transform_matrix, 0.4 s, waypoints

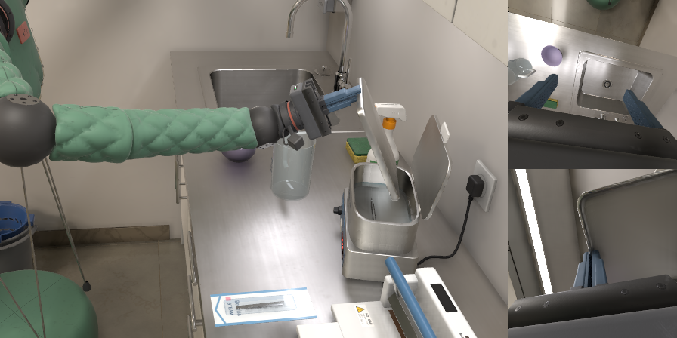R 877 -594 1281, 85 -25 47, 45 -12 -88, 3. L 642 12 1347, 0 0 -100, 0 100 0, 110. Camera 466 -1725 1797, 16 84 -51, 99 -15 5
right matrix: -0.278 0.452 0.848 0.877 -0.961 -0.123 -0.249 -0.594 -0.008 -0.884 0.468 1.281; gripper: 0.003
left matrix: -1.000 -0.001 -0.002 0.642 -0.001 1.000 0.003 0.012 0.002 0.003 -1.000 1.347; gripper: 0.110

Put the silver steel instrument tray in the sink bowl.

right matrix: -0.278 0.374 0.885 0.886 -0.961 -0.109 -0.256 -0.567 0.001 -0.921 0.389 1.287; gripper: 0.000
left matrix: -1.000 -0.001 -0.001 0.642 -0.001 1.000 0.002 0.011 0.001 0.002 -1.000 1.347
